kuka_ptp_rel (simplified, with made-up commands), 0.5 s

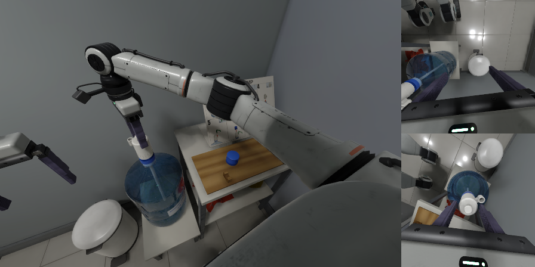R joints 91 3 -74 55 81 -104 130, 561 -24 171, 0 0 -100, 98 20 0, 69. L joints 96 45 -88 90 94 -96 46, 504 249 155, 0 0 -100, 0 100 0, 128. Torso joints 279. Base. Head -30 41. Camera 143 -42 506, 65 -37 -66, -50 -87 0

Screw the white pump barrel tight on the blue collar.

R: PTP_REL {A1 0.66, A2 -0.07, A3 -1.71, A4 -0.60, A5 1.57, A6 0.97, A7 -57.90}
L: PTP_REL {A1 -0.37, A2 -0.05, A3 0.32, A4 -0.15, A5 -0.23, A6 -0.09, A7 -0.10}
